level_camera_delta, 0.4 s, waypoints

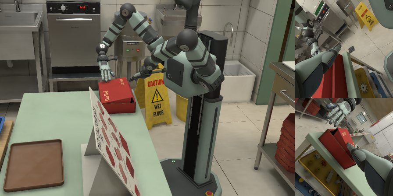R -194 775 1778, 5 96 -26, 21 -27 -94, 23, tips 46 87 63, 23 118 84, 3 126 89, -15 122 82. L 7 755 1658, 1 100 -1, 52 -1 -85, 25, tips 47 -87 63, 22 -121 81, 4 -129 86, -15 -122 81. Base. Camera 1674, 2 44 90, 100 -5 0

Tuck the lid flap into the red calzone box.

R499501500501500500501t500500500i498499500m500503496r500499501 L476467467492518496501t501500500i500500500m500500500r500500500 B500500500
